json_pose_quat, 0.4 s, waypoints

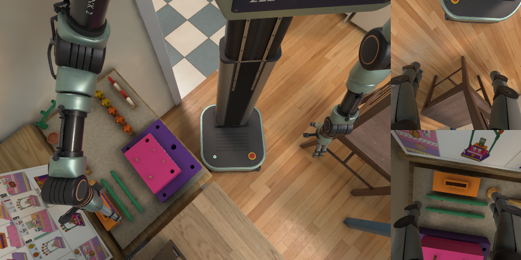R 406 -509 893, 17 -12 -98, -60 -80 0, 126, tips 0 -75 146, 12 74 147, -12 74 146. L 144 333 625, -4 12 -99, -100 1 4, 126, tips 0 75 145, 12 -74 147, -12 -74 147. Base. Camera 386 -156 1592, -30 -6 -95, 1 100 -7
{"right": {"position": [0.406, -0.509, 0.893], "rotation": [0.031, 0.943, -0.316, 0.098], "gripper": 0.126, "thumb": [0.000, -0.075, 0.146], "index": [0.012, 0.074, 0.147], "middle": [-0.012, 0.074, 0.146]}, "left": {"position": [0.144, 0.333, 0.625], "rotation": [0.031, -0.702, 0.710, 0.057], "gripper": 0.126, "thumb": [0.000, 0.075, 0.145], "index": [0.012, -0.074, 0.147], "middle": [-0.012, -0.074, 0.147]}, "base": [0.000, 0.000, 0.000]}

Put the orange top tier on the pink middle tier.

{"right": {"position": [0.432, -0.533, 0.869], "rotation": [0.045, 0.906, -0.410, 0.094], "index": [0.012, 0.073, 0.146]}, "left": {"rotation": [0.031, -0.702, 0.710, 0.056]}, "base": [0.000, 0.000, 0.001]}
